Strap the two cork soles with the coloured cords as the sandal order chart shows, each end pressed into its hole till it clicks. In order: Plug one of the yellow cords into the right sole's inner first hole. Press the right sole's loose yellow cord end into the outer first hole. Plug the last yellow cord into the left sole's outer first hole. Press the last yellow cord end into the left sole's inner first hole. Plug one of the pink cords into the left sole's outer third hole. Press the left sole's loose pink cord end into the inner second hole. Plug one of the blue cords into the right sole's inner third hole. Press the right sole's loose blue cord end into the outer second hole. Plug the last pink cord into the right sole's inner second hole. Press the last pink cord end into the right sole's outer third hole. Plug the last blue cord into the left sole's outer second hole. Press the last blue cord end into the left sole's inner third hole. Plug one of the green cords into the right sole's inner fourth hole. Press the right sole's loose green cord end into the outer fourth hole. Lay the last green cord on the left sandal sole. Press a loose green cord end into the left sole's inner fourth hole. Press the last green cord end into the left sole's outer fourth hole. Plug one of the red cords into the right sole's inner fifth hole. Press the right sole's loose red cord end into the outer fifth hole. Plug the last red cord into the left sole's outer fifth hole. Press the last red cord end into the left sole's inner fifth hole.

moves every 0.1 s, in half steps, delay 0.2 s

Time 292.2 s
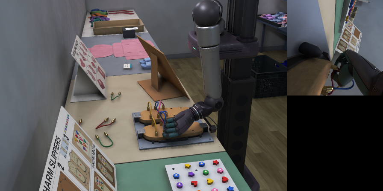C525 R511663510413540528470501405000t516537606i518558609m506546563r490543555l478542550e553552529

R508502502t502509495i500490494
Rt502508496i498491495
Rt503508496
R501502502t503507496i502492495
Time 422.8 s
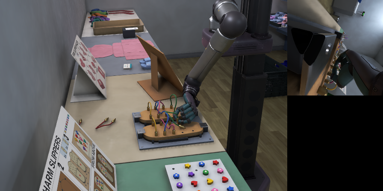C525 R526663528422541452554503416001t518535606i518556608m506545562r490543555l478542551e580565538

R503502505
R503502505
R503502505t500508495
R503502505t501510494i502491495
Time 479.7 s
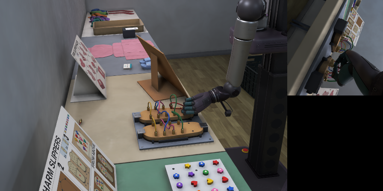C525 R534661552417534545453501412000t517540605i519551607m506545563r490543556l478542551e598552548

hold
hold
hold
hold
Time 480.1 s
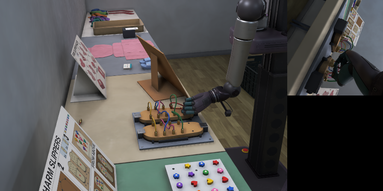C525 R534661552417534545453501412000t517540605i519551607m506545563r490543556l478542551e598552548

hold
hold
hold
hold
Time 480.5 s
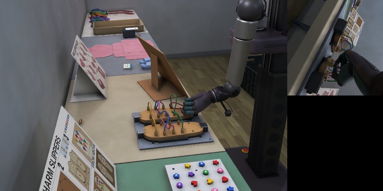C525 R534661552417534545453501412000t517540605i519551607m506545563r490543556l478542551e598552548

hold
hold
hold
hold
hold
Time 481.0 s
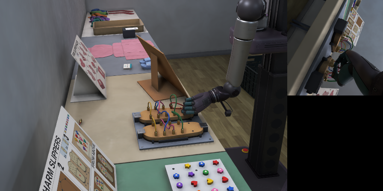C525 R534661552417534545453501412000t517540605i519551607m506545563r490543556l478542551e598552548

hold
hold
hold
hold
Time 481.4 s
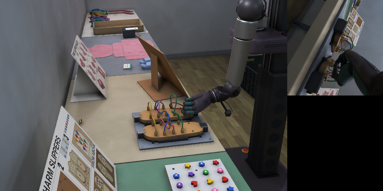C525 R534661552417534545453501412000t517540605i519551607m506545563r490543556l478542551e598552548

hold
hold
hold
hold
hold
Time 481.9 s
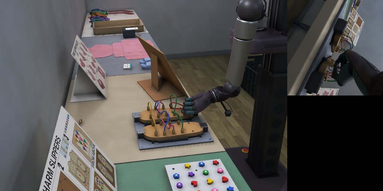C525 R534661552417534545453501412000t517540605i519551607m506545563r490543556l478542551e598552548

hold
R503510503
hold
hold
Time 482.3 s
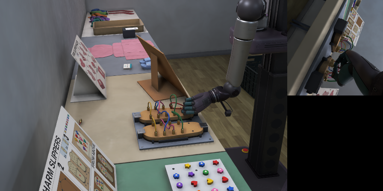C525 R534661552417534545453501412000t517540605i519551607m506545563r490543556l478542551e598552548

hold
hold
hold
hold
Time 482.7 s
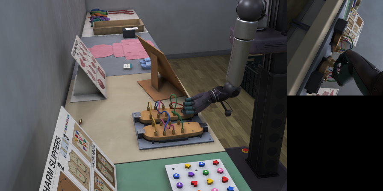C525 R534661552417534545453501412000t517540605i519551607m506545563r490543556l478542551e598552548

hold
hold
hold
hold
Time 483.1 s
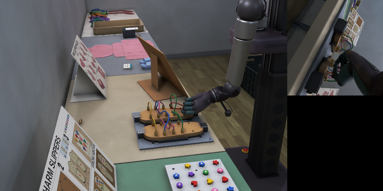C525 R534661552417534545453501412000t517540605i519551607m506545563r490543556l478542551e598552548

hold
hold
hold
hold
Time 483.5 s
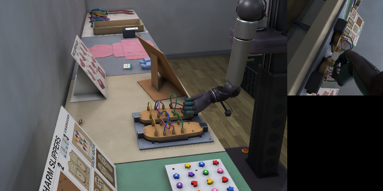C525 R534661552417534545453501412000t517540605i519551607m506545563r490543556l478542551e598552548

hold
hold
hold
hold
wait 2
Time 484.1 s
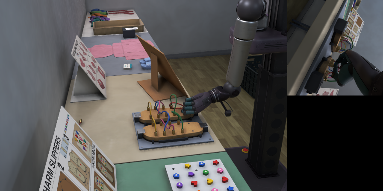C525 R534661552417534545453501412000t517540605i519551607m506545563r490543556l478542551e598552548

hold
hold
hold
hold
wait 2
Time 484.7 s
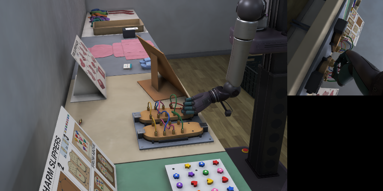C525 R534661552417534545453501412000t517540605i519551607m506545563r490543556l478542551e598552548

hold
hold
hold
hold
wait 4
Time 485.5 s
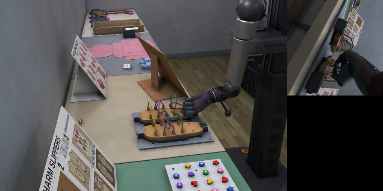C525 R534661552417534545453501412000t517540605i519551607m506545563r490543556l478542551e598552548

hold
R503506503
R502500500t503514492i503487491m500500502r500499502l500499501
R504498501t501500499i500502498m500497504r500499503l501499502
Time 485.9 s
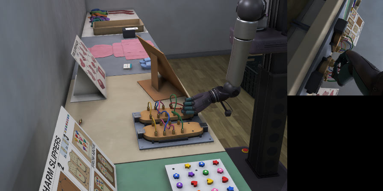C525 R534661552417534545453501412000t517540605i519551607m506545563r490543556l478542551e598552548

R507496497t500489501i498513500m500499509r500498508l501498507
R515494495t500487501i498516500m500500506r500498505l501498505
R522486493500498498500t500487501i498514500m500500504r500499503l500499503
R528470504495490485500t500495500i499506500m500500502r500500502l500500502
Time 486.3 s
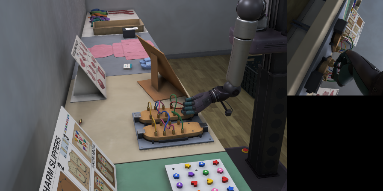C525 R535660552417534545453502412001t517535606i518558607m506543569r490541561l479540555e598552548

R531456519488482471500i500500501m500500504l500500502
R532454532483476457500t500501500
R531462536482474453500t500501500r500500502l500500501
R531472536482474453500l500500501
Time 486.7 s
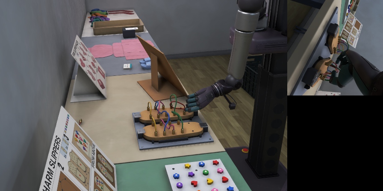C525 R539656552418544538459503409013t517527606i517567608m506543573r490541564l478539558e598544549

R530478533483476455500r500499501
R530480533483476457500i500500499r500499501
R528482531484478460500
R521488525490484471500
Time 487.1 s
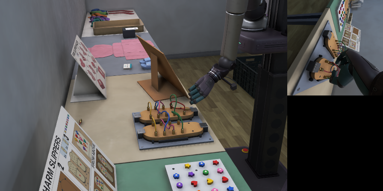C525 R545652557431570519476502403012t517528606i517566608m506543575r490540566l478539559e587526562

hold
hold
hold
hold
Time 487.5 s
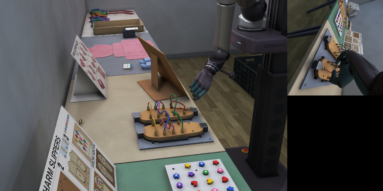C525 R548651560439578511483501402012t517528606i517566607m506543575r490540566l478539559e582521569

R500498502
hold
hold
R500498502
hold
R500498502
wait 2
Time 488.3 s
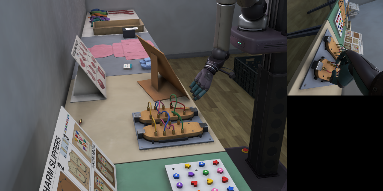C525 R548651560439578511483501402012t517528606i517566607m506543575r490540566l478539559e582521570

R497508503499494487500
R495516505497490477500
R492522507497486469500
R492524507497484467500
R492524507497484467500
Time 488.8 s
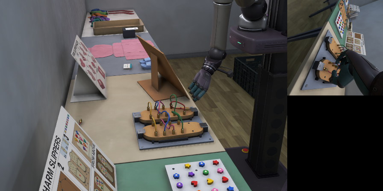C525 R547653560447584508487501401012t517528606i517566607m506543575r490540566l478539559e576520575

R492524507496484464500
R492524508496484464500
R490524508498484465500
R482530506499484467500
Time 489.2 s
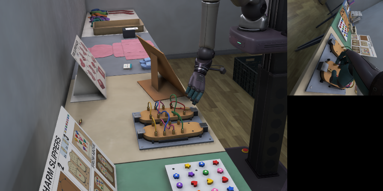C525 R546658560464593502497501400012t517528606i517566607m506543575r490540566l478539559e566520587

R474534505499486469500
R469534503499492475500
R469528503500496484500
R475520501
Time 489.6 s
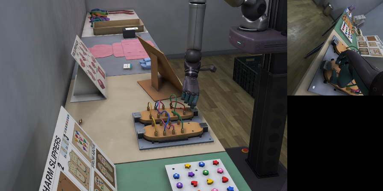C525 R543664561482598499505500400012t517528606i517566607m506543575r490540566l478539559e556525602

R484514500
R492508500500500498500
R498504502
hold
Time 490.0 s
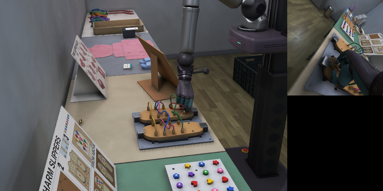C525 R540667561485599499506500400012t517528606i517566607m506543575r490540566l478539559e553529605

hold
hold
R500504502m500500499
R497508503t500505500i500495500
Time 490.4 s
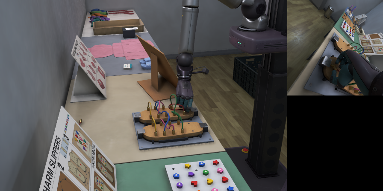C525 R539667561486599499506500400012t517528606i517566607m506543575r490540566l478539559e553529605

R497508503
hold
Ri500495500m500500501
hold
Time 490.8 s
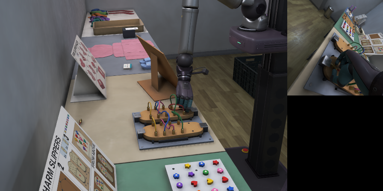C525 R539667561486599499506500400005t517532606i518562608m506543574r490540566l478539559e552530605

Rt500501500i500495500
Rt500502500i500495500
Rt500503500i500495500
Rt501502499i501497499m500501500
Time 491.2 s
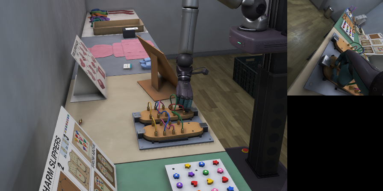C525 R539667561486599499506500400002t517534606i518557608m506543574r490540566l478539559e552530605

Rt501509496i502491495m500501498r500501498l501500498
Rt502515491i503485490m500500497r500500497
Rt502517490i503484489m500500497l501500497
Ri503483489m500500497r500500497
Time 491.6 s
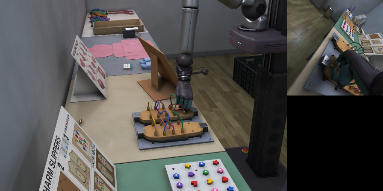C525 R539667561486599499506500400000t517535606i519556608m506543572r490541564l479539558e552530605

Rm500500497r500500497l500500498
Rm500500497l500500498
Rm500500497r500500497l500500498
hold
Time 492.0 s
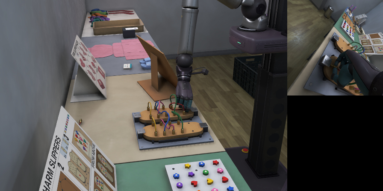C525 R539667561486599499506500400000t517535606i519556608m506543568r491540561l479540555e552530605

Rm500500497r499500497l500501498
hold
R500498502500500502500
R502492502499500504500m500501498r500501499l500501498
R506482501499498512500
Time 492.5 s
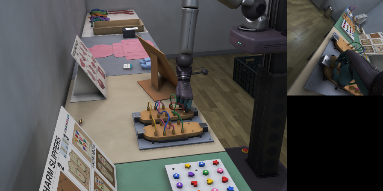C525 R539667561486599500505500400000t517535606i519556608m506543565r490540558l478540553e552530605

R516474503499496522500t502515492i503485490r500501499
R521468505497496534500t502511495i502489493m500501499r500501499l500501499
R525468508497496542500t501508497i501491495
R520470511495492548500t501508496i501491495r500501499
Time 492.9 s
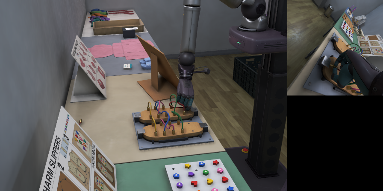C525 R540664561476597498507500400000t517536606i519556608m506544563r490541557l478541551e556526601

R513474513495486550500t502510495i502489493r500502499
R507480516495482548500t502512493i503487492
R499486514494480546500t502514493i503486491
R491492512492480543500t502513493i503487491
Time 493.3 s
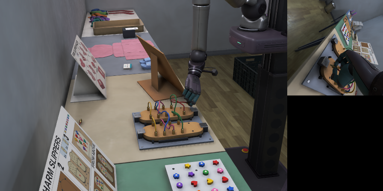C525 R542659562451587493514500401000t517535606i518556609m506545562r490543556l478542551e561525591

R481496510491478541500t501508496i502491495
R474502507491478539500
R467510503490480535500
R464514498491484531500
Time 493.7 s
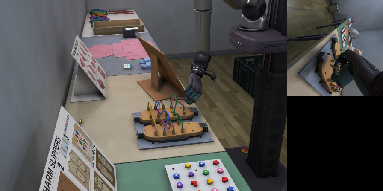C525 R538658563433572482526500403000t517535606i519556609m506545562r490543556l478542551e560531588

R464516496490488525500
R470514495494492517500
R484508498496496509500
hold
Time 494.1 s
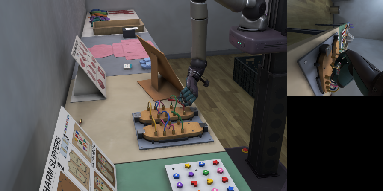C525 R532660562425560473534500406000t517535606i519556609m506545562r490543556l478542551e556540587

hold
hold
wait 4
R520496504500502500500
R538494506500504500500
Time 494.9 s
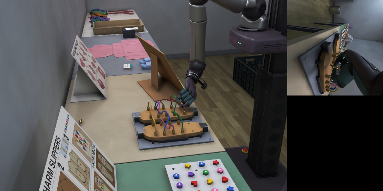C525 R531660562424559472534500406000t517535606i519556609m506545562r490543556l478542551e556541587

R556490506500506502500
R566486506499510506500
R572482508498510510500
R576478509495512513500
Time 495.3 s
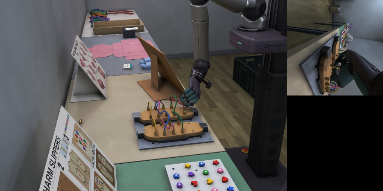C525 R537660563423558474532500405000t517535606i519556609m506545562r490543556l478542551e556541587

R575474511494512517500
R574470508493512521500t501509496i501490494
R568468507495510523500t501511495i502489493
R559466509495508523500t502512494i503487492
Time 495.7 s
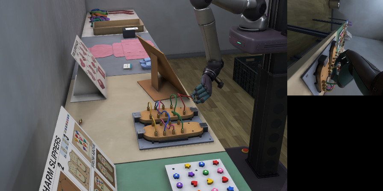C525 R549656564417552478525500403000t517535606i519556609m506545562r490543556l478542551e557544583

R545470508495504521500t502514492i503486490
R531476507496502518500t502515491i502484489
R517486506t503517490i504483488
Rt502513493i503486491
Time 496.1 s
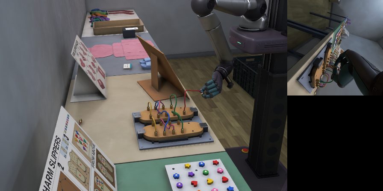C525 R559650565410539481521500402000t517536606i519556609m506545562r490543556l478542551e559551578

Rt501508496i502490494
Rt501507496i502491494
R502498500
hold
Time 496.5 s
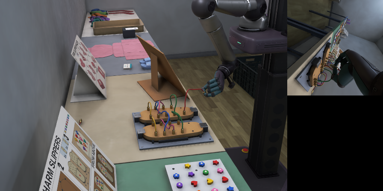C525 R559649565409537481521500402000t517536606i519556609m506545562r490543556l478542551e559552578

hold
R483510513500496500500
R464522525500492500500
R441532534500490500500
R433536534500488500500
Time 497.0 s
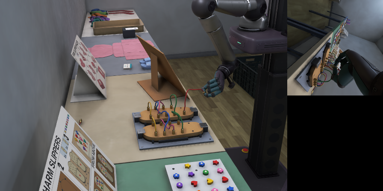C525 R558649566409537480522500402000t516535606i519556609m506545562r490543556l478542551e558553579

R425534526500488498500
R421530515501488496500
R422524499502488492500
R428516484504488491500
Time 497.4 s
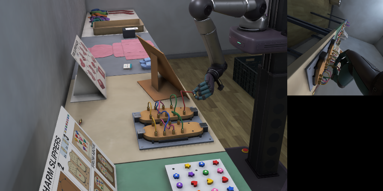C525 R548655570411537474528500404000t516535606i519556609m506545562r490543556l478542551e556555581

R439510470504492491500t502510496i502490494
R451508464t502511495i502488493
R469504473501500496500t502513493i501487491
Rt502512494i499488492
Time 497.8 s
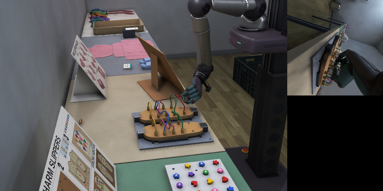C525 R535659567415542469534500406000t517535606i523555609m506545562r490543556l478542551e556551582

Rt502508496i502491494
hold
hold
R501506504490496508500
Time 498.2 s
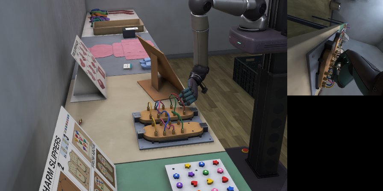C525 R532659564415543469534500406000t517535606i518556609m506545562r490543556l478542551e557550582

R502512509482492516500
R502516511
R503512507490496510500
R503508503
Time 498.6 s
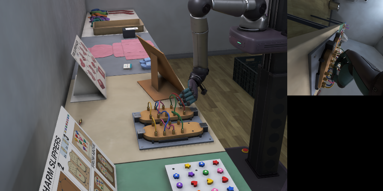C525 R532661565414537465537496407000t517535606i519555609m506545562r490543556l478542551e554557584

R503508503
hold
R501504504
R503502503
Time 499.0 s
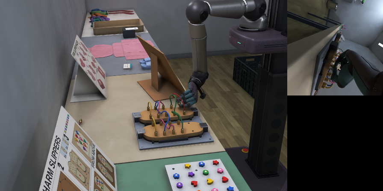C525 R532662565413534463538495407000t517535606i519555609m506545562r490543556l478542551e554560584

R505502503
R507502506t501510496i502490494
R507502506t502512494i503488492
R509502506t502513493i503487491
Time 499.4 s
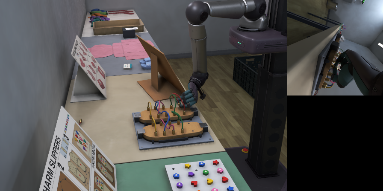C525 R532662565414534463538495408000t517535606i519555609m506545562r490543556l478542551e554560584

R509504506t503515492i504485490
R511504507t503516491i504484489
R511504505t504517490i504483488
R511504505t504517490
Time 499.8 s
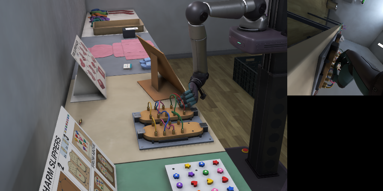C525 R532663566413533463538495408000t516535606i518555609m506545562r490543556l478542551e554561584

R511504505
R507506504
R503506503
R502506502
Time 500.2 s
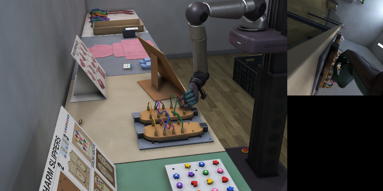C525 R533663566413533463538495408000t515535606i519555609m506545562r490543556l478542551e554561584

R503506503
hold
hold
Rt504514492i503486490
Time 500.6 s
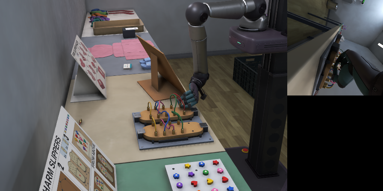C525 R533663566413533463538495408000t515535606i519555609m506545562r490543556l478542551e554561584

R505502503t504511494i503488492
R507502504t503510495i502489493
R509502506t503509496i502491494
Rt503508496
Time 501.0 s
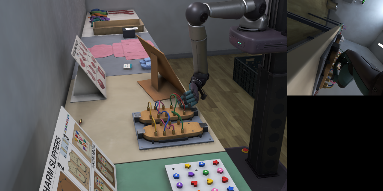C525 R533663566413534463538495408000t515535606i518555609m506545562r490543556l478542551e554561584

R507504506t503507497i498492495
R503502503
R500502500t503507497i502493496
hold
